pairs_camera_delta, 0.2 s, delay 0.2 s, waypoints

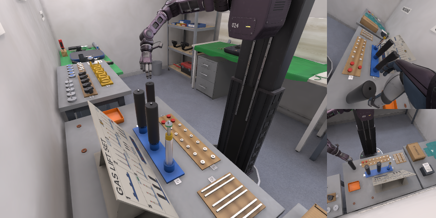R -76 -192 910, 2 84 54, -1 54 -84, 64, tips 13 1 105, 20 78 105, 5 78 106, -8 34 55, -18 33 50. Base. Camera 561, -2 -84 -54

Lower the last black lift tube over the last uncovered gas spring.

position x=+0 y=+14 z=+11 rotation rx=+0.1 ry=+0.0 rz=+0.2 grip=+1 thumb thumb_x=+0 thumb_y=+0 thumb_z=+0 middle middle_x=+0 middle_y=+0 middle_z=+0 ring ring_x=+0 ring_y=+0 ring_z=+0 little little_x=+1 little_y=+0 little_z=-1 | base forward=+0 left=+0 turn_left=+0.0
